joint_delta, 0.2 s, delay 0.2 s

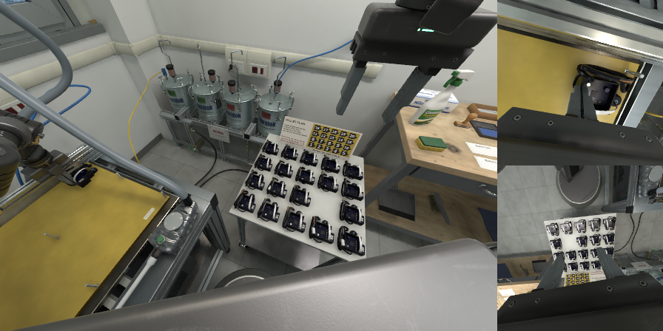R joints 163 35 -115 126 -72 59 -158, 330 -239 1310, 0 0 -100, 42 91 0, 62. L joints 87 35 -139 21 -59 40 -31, 609 633 907, 5 8 -100, 85 -53 0, 2. Torso joints 773. Base. Head -9 51. Camera 125 -13 1463, 62 -10 -78, -16 -99 0

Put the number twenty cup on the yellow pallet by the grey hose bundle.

L499499498499501502501512 B500500500 E499500
